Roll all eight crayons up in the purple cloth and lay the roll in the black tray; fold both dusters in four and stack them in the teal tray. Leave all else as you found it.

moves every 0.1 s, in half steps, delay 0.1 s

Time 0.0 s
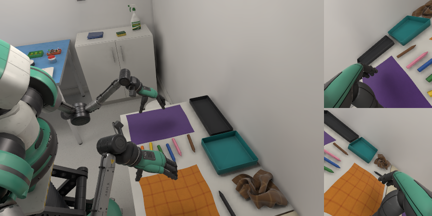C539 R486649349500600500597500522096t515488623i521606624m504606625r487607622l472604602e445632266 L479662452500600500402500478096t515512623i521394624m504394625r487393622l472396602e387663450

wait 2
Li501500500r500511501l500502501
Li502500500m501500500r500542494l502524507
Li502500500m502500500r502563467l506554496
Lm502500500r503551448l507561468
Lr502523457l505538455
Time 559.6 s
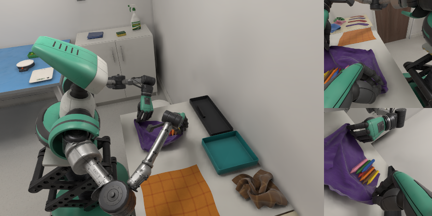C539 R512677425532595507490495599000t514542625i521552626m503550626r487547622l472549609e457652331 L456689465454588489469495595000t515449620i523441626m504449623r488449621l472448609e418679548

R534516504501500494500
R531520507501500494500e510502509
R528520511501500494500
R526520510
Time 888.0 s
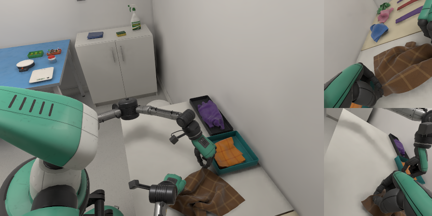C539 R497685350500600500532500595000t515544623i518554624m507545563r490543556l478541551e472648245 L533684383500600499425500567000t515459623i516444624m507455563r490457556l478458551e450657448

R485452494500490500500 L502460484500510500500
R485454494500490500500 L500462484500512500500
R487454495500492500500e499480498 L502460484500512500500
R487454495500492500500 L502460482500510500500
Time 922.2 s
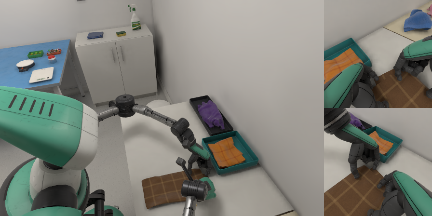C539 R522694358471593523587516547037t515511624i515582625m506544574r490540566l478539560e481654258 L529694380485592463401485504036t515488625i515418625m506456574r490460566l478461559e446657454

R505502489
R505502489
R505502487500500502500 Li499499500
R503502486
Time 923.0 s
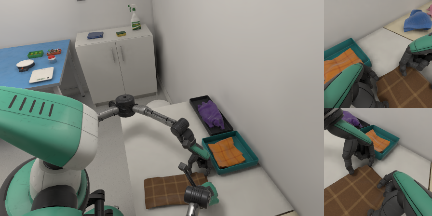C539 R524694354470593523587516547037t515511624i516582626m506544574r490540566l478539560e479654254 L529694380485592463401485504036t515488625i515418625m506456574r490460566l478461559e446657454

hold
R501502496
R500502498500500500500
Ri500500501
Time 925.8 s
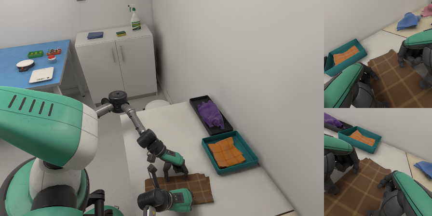C539 R506696350498596529599498515037t515511624i515583625m506544574r490540566l478539560e473655247 L504696375504596471400503496036t516488625i515418625m507456574r490460566l478461559e435657463

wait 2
L500496500t498501500
L500490498
R502504500 L502490492499502498500
L503494486496502499500
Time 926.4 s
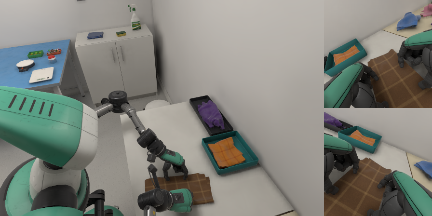C539 R506696350497596529599498515037t516511624i515583625m506544574r490540566l478539560e473655247 L504695375503596471400502496037t515489624i515418625m506456574r490460566l478461559e436656463

Rt499501500 L502502490t500499500
L501508496t501499500
Rt498502500 L500510500
Rt498502501 L500510500
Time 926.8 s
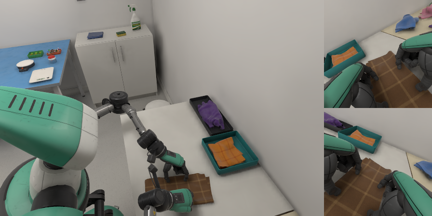C539 R507696350497596529599498515038t516510624i515583625m506544574r490540566l478539560e473655247 L505695373504595469400503496037t514489624i515418625m507456574r490460566l478461559e436657462

hold
hold
Rt498502500 Lt500500501
Rt500503499i501495500
Rt500510499i501488499m500500498r500501498l501501498 Lt500498501i500502500
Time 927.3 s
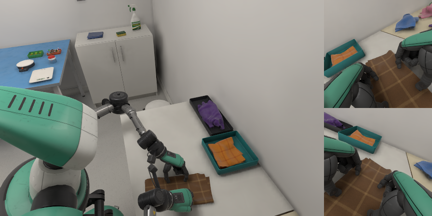C539 R506696350497596529599498515037t515511625i515583625m506544574r490540566l478539560e473655247 L505696373503595469400503497036t515489624i515418625m506456574r490460566l478461559e436657462

Rt501521497i502478497m500500497r500500497 Lt500494500i501506500r500500499
Rt501526495i502476495m500500497r500500497l501501497 Lt500499500i500502500r499500500
Rt500517497i501486497m500500497r500500497 Lt500493499i501507499r500500499
Rt499504500i500497500m500500497r500500497l500500498 Lt499499500i500498500r500500501
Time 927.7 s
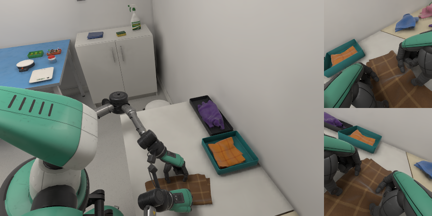C539 R506696350497596529599498515009t517529622i517561623m507544571r490540563l479540557e473655247 L505696373503595469400502497033t516487625i515422625m506456574r490460566l478461559e436657462

Rt499494503i499506503m500500497r500500497l500500498 L500506500
Rt499493502i499506503m500500497r500500497l500500498 Lt498501500
Rt499494502i499506502m500500499r500500499 Lt499498500i500503500r500500499
Rt499491501i499508501m500500502r500500502l500500502 Lt499492499i500510499m500500499r500500498l501500499
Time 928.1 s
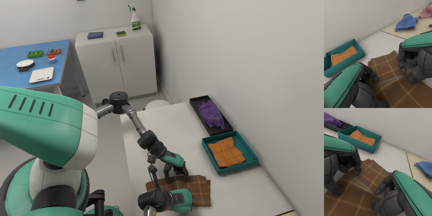C539 R507696350498596529599498515006t516532623i516561624m507544567r490540560l479540555e473655247 L505696373503595469400502497032t516485624i515420625m507456574r490460567l478461559e436657462

Rt499488501i499513501m500501504r500500504l500500502 Lt499497500i500502500m499500500r500500499l501500500
Rt499487501i499513501m500500504l501498503 Lt499499500r500500501
Rt499488501i499511501m499501503l501499503 Lt498502500m500500501r500500501l500500501
R500504500t499490501i500507500m500499504r500500502
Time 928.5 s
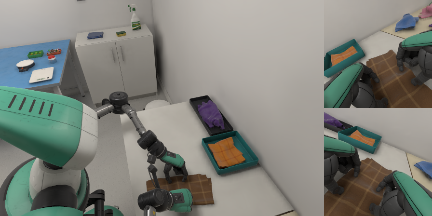C539 R507696350498596529599498515019t516524624i515571625m507544570r490540562l479540556e473655247 L505696373503595469400502497026t517482624i515426625m506456574r490460565l479461559e436657462

Ri500505500r500500502
Rt499493500r500500502l500500501 Lt497502501
Rt499502500i500499500 Lt498498500i500502500
Rt500509499i501491499m500500499r499500500 Lt499491499i501510499m500500498r500499498l500500499
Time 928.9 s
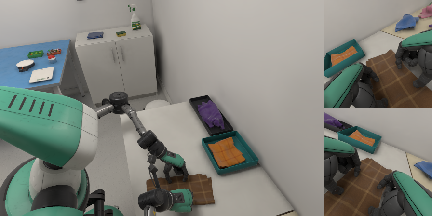C539 R507696350498596529599498515030t516517624i515580626m507543574r491540565l479539559e473655247 L505696373504595469400503496028t516483624i515423625m506456575r490460566l479461559e436657462

Rt500517498i501484498m500500497r500500497l500500498 Lt499497500i500503500m500500499r500499500l500501500
Rt501523495i502479496 Lt499489499i500509499m500500498r500500498l500500499
Rt501524493i503478494m500500497r500500497l501500497 Lt498501500i499499500m500500501r500500501l500500501
Rt501515496i502487497m500500497r500500497l501501497 Lt499496499i500505499m499500500r500501500l501500500
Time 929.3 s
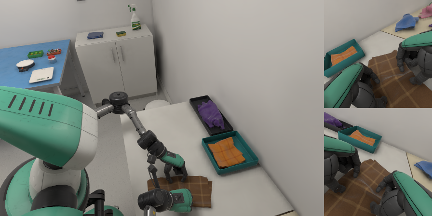C539 R507696350498596529599498515008t516532622i516565624m507543572r490540563l479539558e473655247 L505696373503595469400502497020t517478624i516429625m506456573r490459565l478461559e436658462

Rt499500501i499501501m500500497 Lt499493499i501508499m500500497r500500497l501500497
Rt498494503i498506502r500500498l500500498 Lt499492499i501510498r500500497l501500497
Rt499492503i499507502m499500500r499500500l501500500 Lt500486497i502514496m500500497r500500497
Rt499488503i499509502m500500502r500500503l500500502 Li501511497m500500497r500500497l501500498
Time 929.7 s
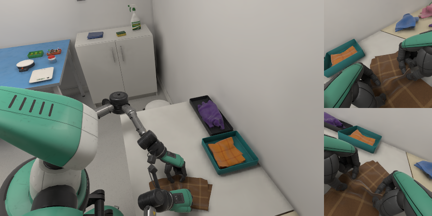C539 R507696350498596529599498515000t516539621i517559623m507543569r490540560l479540555e473655247 L505696373504595469400503496009t517471623i516437624m506457570r490460563l479461557e436658462

Rt499487502i499508502m500500505r500500504l500499503 Lt500496500i500504500m500500497l501499498
Rt499488502i499507502m500500505r500500504l500501503 Lt499502501i499497502m500500497r500500497l500500498
Rt499490501i499505501m500500502l500500503 Lt499503502i499496502m500500497r500500497l500500498
Rt499492501m500501501r500500502 Lm500499498r500499498l500499498
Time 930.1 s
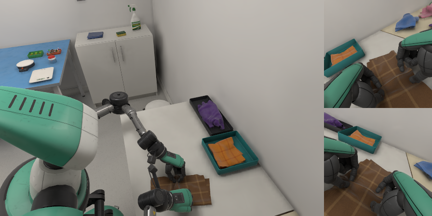C539 R507696350498596529599498515013t516528624i516568625m507543573r490540564l479539557e473655247 L505696373504595469400503496000t517463622i517445623m506457567r490460560l479460554e436658462

Ri499503500 Lt499504501i499497501m500499500r499498500l500499500
Rt499499501i499498500 Lt499504501m500500502
Rt500508498i501491498r500501499 Lt499505501i499497501m500500502r500500502l500500502
Rt501519495i503481495m500500497r500500497l500500498 Lt499507501i499494501m500500502r500500503
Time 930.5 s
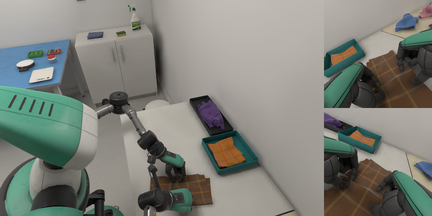C539 R507696350498596529599498515018t516524624i515570625m507544574r490540566l479539559e473655247 L505696373504595469400503496002t516465623i516441624m506456566r490459559l479460554e436658462

Rt502527491i504475491l501500497 Lt499508502i499493501m500502505r500500504l501502503
Rt501516495i502486495m500500497r500500497 Lt499508502i500493501r500500504l501502503
Rt500502501i500500501m500500497r500500497l501501497 Lt498508502m500501504r500500502l501501503
Rt499496502i499505502m500500497r500500497 Lt498503501i500499500m500499503r500501503l500500503
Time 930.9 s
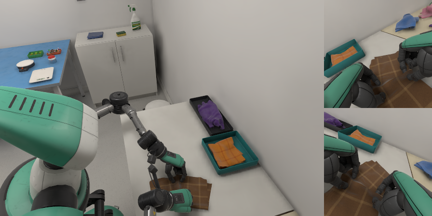C539 R507696350498596529599498515000t516539621i517555621m507544570r490540562l479539557e473655247 L505696373504595469400503496009t517470624i515433625m506458571r490459564l479462557e436658462

Ri499504502m500500497r500500497l500500498 Lt499500501i500501500
Rm500500497l500500498 Lt499494499i500507499m500499501r500500501l500499500
Rt499497501i499502501r499501499l500501499 Lt499489497i501512497m500500497r500500497l500499498
Rt500499501i500501501r499502500 Lt500483494i502517494l501500497
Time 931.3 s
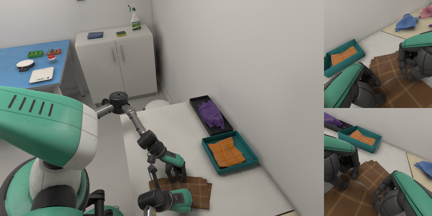C539 R507696350498596529599498515000t516536622i516558624m507544567r491540559l479540554e473655247 L505696373504595469400503496006t517467624i516436625m506457573r490460566l479461559e436657462

Rt500501500i500499500 Lt501480492i503519492m500500497r500500497l501500497
Rt500503500i500497500r500501499l500500499 Lt501485494i502513495m500500497r500500497
Rt500506499i500495499m500500499 Lt501484493i502515494m500500497r500500497l500500498
Rt501511496i502490496r500501498l500500499 Lt502482492i503517493m500500497r500500497l500500498
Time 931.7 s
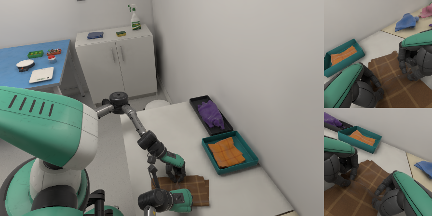C539 R507696350498596529599498515000t516537623i516557624m507544566r490542559l478541553e473655247 L505696373504595469400503496000t516460622i516444623m507457569r490460561l479461556e436658462

Rt501514495i502487495m500501498l500501499 Lt502481492i504518492m500500497r500500497l500499498
Rt502516494i503484494r500501498l500501499 Lt502480492i504519492m500500497l500499498
Rt500509497i501492497m500501498l500501498 Lm500500497r500499498l500499498
Rt501511496i502489496l500500499 Lt502479491i504520491m500499498l500499498
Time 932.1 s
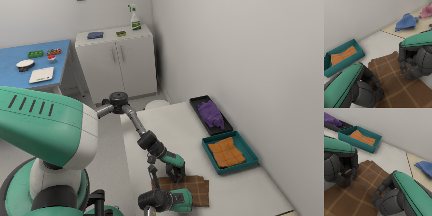C539 R507696350498596529599498515000t516540622i517555624m507545564r490543557l478542552e473655247 L505696373504595469400503497000t516459622i516444623m507457565r490460558l479460553e436658462

Rt501515494i502486494 Li504521491m500499498r500499498
Rt501517493i503483493 Lt502478490m500499499r499499499l500499499
Rt501520491i503481491 Li504521490m500499499r499499499
Rt502522490i503478489 Lt502477490i504522490r499498499
Rt501520492i502481491
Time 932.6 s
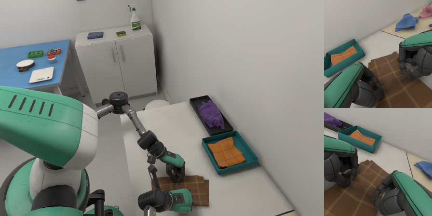C539 R507696350498596529599498515000t517540623i519555624m507545563r490543556l478542551e473655247 L505696373504595469400503496000t516459622i517445624m507455563r490458556l478458551e436658462

Rt502523490i503478489
Lt502476489
Li504523489
hold
Li504523489
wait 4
R500496500e500490498 L500496500
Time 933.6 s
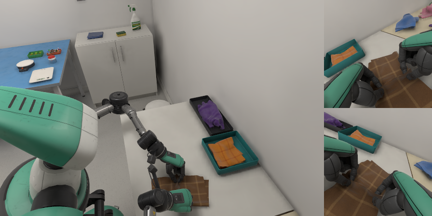C539 R507696350498596529599498515000t516540623i516555624m507545563r490543556l478542551e473655247 L505696373504595469400503496000t517459623i517445624m507455563r490457556l478458551e436658462

R500490500 L500490500
R500484500t502520491i504480491 L500486500
R500484500t501512496i502488496r500501499 L500484498500502500500
R500480500t500508497i501491497 L500482500
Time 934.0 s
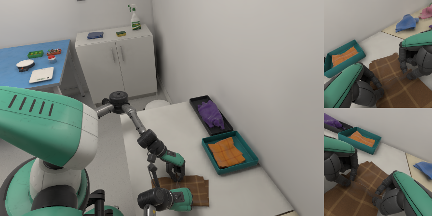C539 R507694350498596529599498515000t516540623i516555624m507545563r490543556l478542551e473653247 L505694373503595469400502497000t516459623i517445624m507455563r490457556l478458551e436657462

R502478500t501509497 L500480500
R502478500 L500478502
R500480500 L500478502
R500478502i502491497 L500478502e502484500
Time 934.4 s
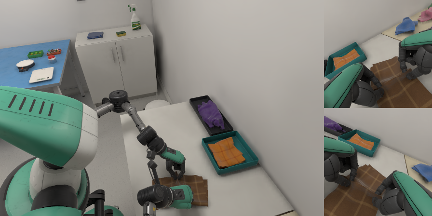C539 R507690350498596529599498515000t516540623i516555624m507545563r490544556l478542551e474652247 L505690373503595469400503497000t516459623i517445624m507455563r490457556l478458551e437655462

R501478502 L500478500
R502480500 L500478500
R500480500t500510497 L500480500
R502478500 L500478502
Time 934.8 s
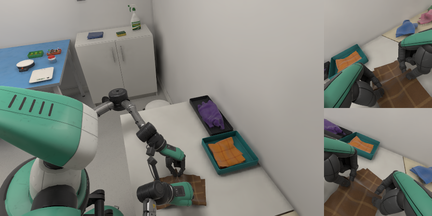C539 R507686351498596529599498515000t516539623i517555624m507545563r490544556l478542551e474650248 L505686374503595469400503497000t516459623i517445624m507455563r490457556l478458551e437652462

R502480500 L500480502
R500488500i501490496 L500488500
hold
hold
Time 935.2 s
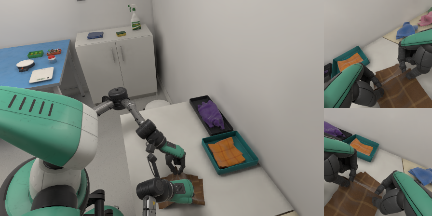C539 R507682351498596529599498515000t516540624i517555625m507545563r490544556l478542551e475649248 L505682374503595469400503497000t516459623i517445624m507455563r490457556l478458551e437651462

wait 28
R500496500 L500496500
R500492500500498498500 L500492500500498498500
R500486500 L498486501500496498500
R500482498502498499500 L498482501500496498500
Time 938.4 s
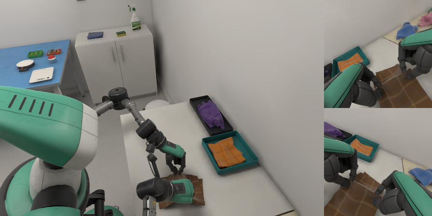C539 R507681351498596529599498515000t516540624i517555625m507545563r490544556l478542551e475649248 L505681374503595469400503497000t516459623i517445624m507455563r490457556l478458551e438651462

R500476500502496499500 L500476502500496498500
R500472500501494496500 L500472500500496498500
R503470503501494496500 L501468502501494496500
R505468505501494496500 L503466505501494496500
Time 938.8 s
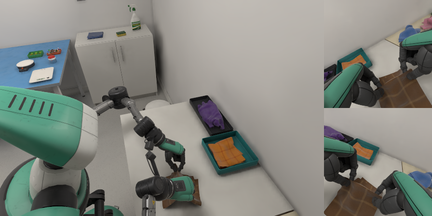C539 R508676351499595530598495519000t516540624i517555625m507545563r490544556l478542551e474648248 L505676374506595470400505494000t516459623i517445624m507455563r490457556l478458551e438649462

R508466510501494496500e505484503 L504464507499494496500
R511466513503494497500 L507466512501494496500e500480500
R513470515502494499500 L508468516501494496500e498482501
R517472516502496499500 L510470517500494498500e498486501
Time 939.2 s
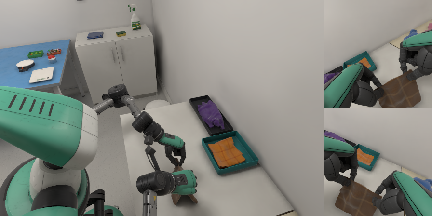C539 R510669353500595531597492523000t516540624i517555625m507545563r490544556l478542551e475645249 L506669376511595470401508489000t516459623i517445624m507455563r490457556l478458551e438646462

R519474517501496496500 L510474517500494498500e498490501
R517478516 L511478515500496498500e498492501
R511486513500498498500 L507486512500498498500e495494503
R506492508 L504492507
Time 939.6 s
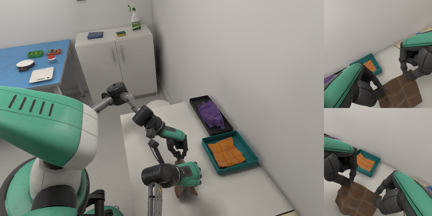C539 R513664357501595532596491526000t516540624i517555625m507545563r490544556l478542551e478643253 L509663379513595471402509485000t516459623i517445624m507455563r490457556l478458551e438643462

R501496502 L501496502
R500498500
hold
hold
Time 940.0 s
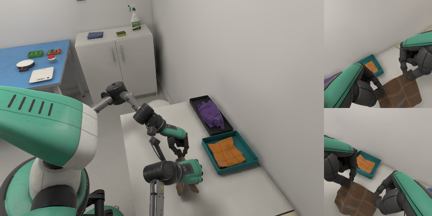C539 R514663358501595532596490526000t516540624i517555625m507545563r490544556l478542551e479643254 L509662380514595471402510485000t516459623i517445624m507455563r490457556l478458551e437643462

hold
hold
hold
R498498500
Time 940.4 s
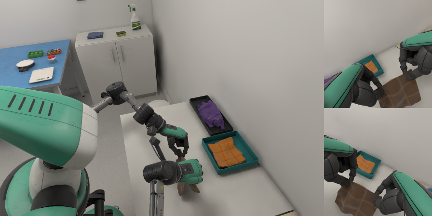C539 R514663358501595532596490526000t516540624i517555625m507545563r490544556l478542551e479643254 L509662380514595471402510485000t516459623i517445624m507455563r490457556l478458551e437643462

hold
R500498500
hold
hold
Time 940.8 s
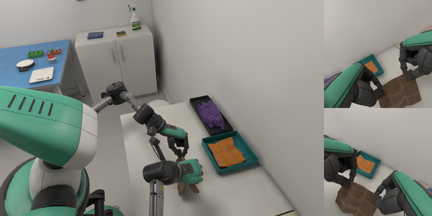C539 R514663358501595532596490526000t516540624i517555625m507545563r490544556l478542551e479643254 L509662380514595471402510485000t516459623i517445624m507455563r490457556l478458551e437643462

hold
hold
hold
hold
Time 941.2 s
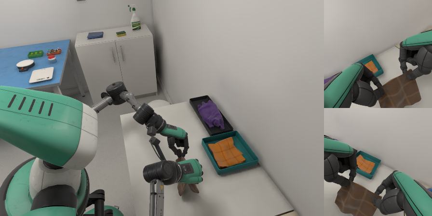C539 R514663358501595532596490526000t516540624i517555625m507545563r490544556l478542551e479643254 L509662380514595471402510485000t516459623i517445624m507455563r490457556l478458551e437643462

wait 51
R512494509502494499500 L512492511497500497500
R524488518505490497500 L524486520495500495500
R533484526505494495500 L532484528498500493500
R538484532504500493500 L537482534500498492500
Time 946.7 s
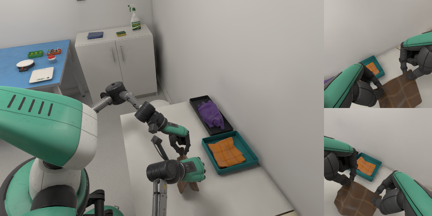C539 R517661360501594534595489530000t516540624i517555625m507545563r490544556l478542551e480643255 L512661382516594469402512485000t516459623i517445624m507455563r490457556l478458551e436643463

R543484535504502493500 L542482537502498492500
R546484540504502493500t501512496i502489496 L546486540502498492500
R548486540502502492500t501514494i502486494 L548488540502498492500
R546490540502504492500t501517493i503483493 L548490540499498494500
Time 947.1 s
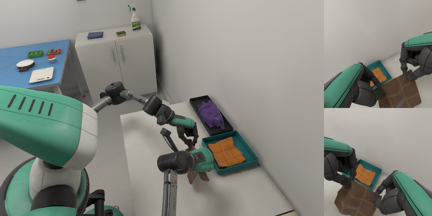C539 R526658367505593536594484529000t516540624i517555625m507545563r490544556l478542551e484643262 L521657390521593470403517484000t516459623i517445624m507455563r490457556l478458551e435644464

R546492538504504493500t502520491i504481491e517492539 L546490538499498494500e500496500
R549492537504502493500t502522490i504478490 L546492538502496492500
R549492535501502494500t502525488i504476488 L549494537502496492500
R547494534501502494500i505476488 L549496535499498494500
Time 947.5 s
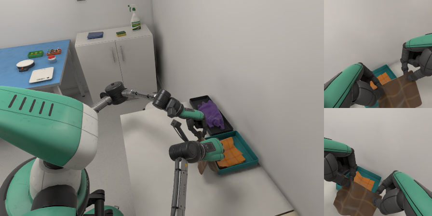C539 R536656375509592537594479527000t516540623i516555624m507545563r490544556l478542551e488642272 L531656398525592471404521482000t516459623i517445624m507455563r490457556l478458551e436644464

R547494534504502493500 L547496534499498494500
R548496532504502493500 L548496532501498494500
R549498528503504495500 L549496528501498494500
R547498526501502494500 L547498526501498494500
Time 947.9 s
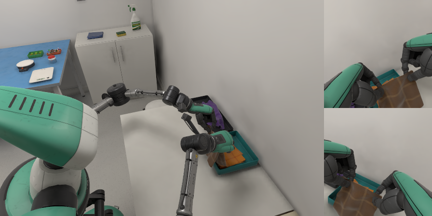C539 R548655383514591538593475526000t516540623i516555625m507545563r490544556l478542551e491642281 L543655406530591472405525481000t516459623i517445624m507455563r490457556l478458551e438645462

R548498524501502494500e506494534 L546500523501498494500e516496485
R548498522503502495500e504494534 L546500521499498494500
R546498521503502495500e504498536 L547500520499498494500
R545500519501502494500e502500535 L545502519
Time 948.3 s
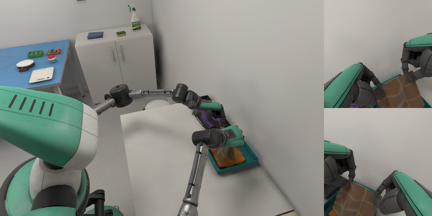C539 R559655389517590539593472524000t516540623i516555625m507545563r490544556l478542551e492641289 L554654412534590472406529480000t516459623i517445624m507455563r490457556l478458551e442644458

R541500516501502494500e502500533 L541502516501496496500
R538502513e501500531 L538500513
R536502511503502497500e499500529 L536504513501498496500
R536502511503502497500 L536502511
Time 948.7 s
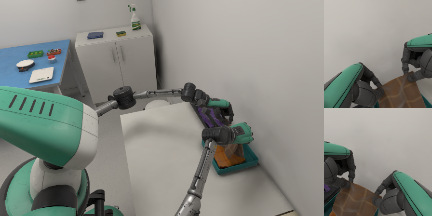C539 R568656393520590540592469523000t516540623i516555625m507545563r490544556l478542551e493641297 L563655416536589473407531479000t516459623i517445624m507455563r490457556l478458551e447644454

R534504512501502496500 L535506510501498496500
R533506510501502496500 L533506510
R531506508 L531508509501500496500
R529508507t502522490i504479490 L529510507
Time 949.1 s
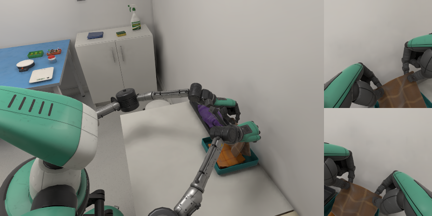C539 R576657395522589540592467522000t516540623i516555625m507545563r490544556l478542551e492641304 L571656418538589474408533478000t516459623i517445624m507455563r490457556l478458551e451644449

R525510508t501514495i502486495 L525512506
R523512506500500498500t501511496i502489496m500500499 L523512506
R519510505 L517512504
R516510504 L514510501
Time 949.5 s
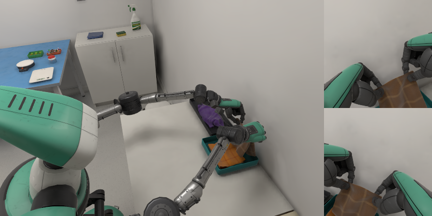C539 R582659397522589541592467522000t516540624i516555625m507545563r490544556l478542551e491642311 L577658420539588474408534479000t516459623i517445624m507455563r490457556l478458551e455645443

R512510503 L512510503
R508510502m500500501 L510510502
R504506501
hold
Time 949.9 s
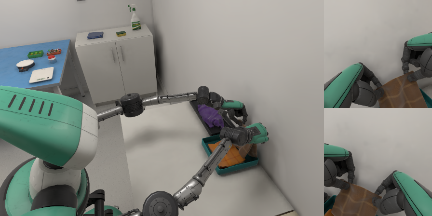C539 R585662397523588541592466522000t516540624i517555625m507545562r490544556l478542551e490642315 L580661420539588474409534479000t516459623i517445624m507455563r490457556l478458551e457646440

hold
hold
L500500500
hold
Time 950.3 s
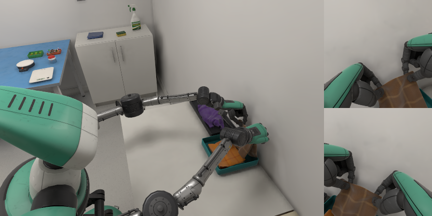C539 R585662397523588541592466522000t516540624i517555625m507545563r490544556l478542551e490642315 L580661420539588474409534479000t516459623i517445624m507455563r490457556l478458551e457646440

hold
hold
hold
hold
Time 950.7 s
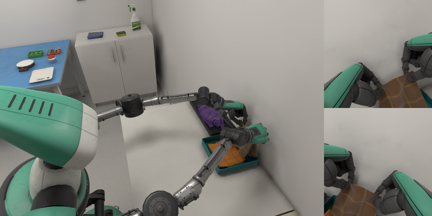C539 R585662397523588541592466522000t516540624i517555625m507545563r490544556l478542551e490642315 L581661420539588474409534479000t516459623i517445624m507455563r490457556l478458551e457646440

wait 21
R498508500 L498508500
R498518500 L496516499
R494522499 L492520500
R490520498 L490518500500500502500
R484520498500500502500 L484518498
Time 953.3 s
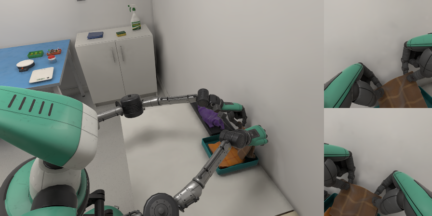C539 R585665397523588541592466522000t516540624i517555625m507545563r490544556l478542551e491644314 L580664420539588474409534479000t516459623i517445624m507455563r490457556l478458551e456648442

R481520495 L481518495
R478520497 L476520496500500502500
R474522496500498502500e506508466 L472520495
R470524495 L468522494e476508531
